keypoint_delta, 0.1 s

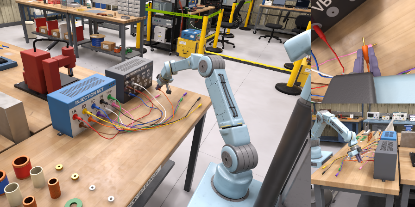R 55 645 1330, -32 86 39, 76 0 65, 11. Camera 1596, 3 50 87, 100 -6 0

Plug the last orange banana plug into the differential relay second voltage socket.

R471506514494501485471501477
